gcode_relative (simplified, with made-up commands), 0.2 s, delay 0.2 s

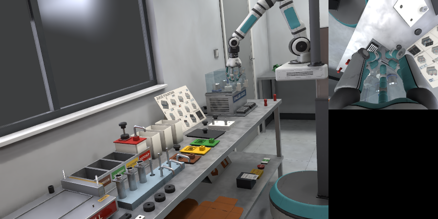R 465 128 300, 10 -8 -99, 96 -24 11, 27, tips 0 -21 147, 21 -7 147, 13 18 146, -13 17 147, -21 -7 147. Base. Camera -358 2139 616, 57 -79 -21, -82 -56 -14

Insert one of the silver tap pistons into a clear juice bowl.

G91 G1 X-0.9 Y42.1 Z-35.0 A-0.8 B-0.7 C2.5 S27.2
